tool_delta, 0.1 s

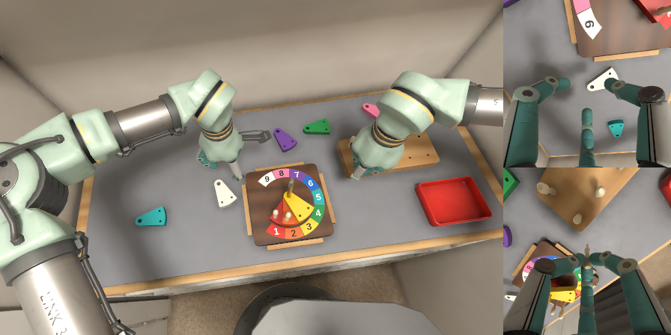R 224 560 257, 0 100 0, 34 0 -94, 7, tips 0 -11 146, 11 6 145, -9 5 146. L -87 565 282, 0 100 0, 52 0 -86, 55, tips 0 36 146, 31 -18 146, -31 -18 146. Base. Camera 683, -5 90 43, 100 5 0

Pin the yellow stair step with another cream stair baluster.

R499499500500500500493t500511494i486492491m514491491 L499499500500500500501t500499500i500500500m501500500 B500486524
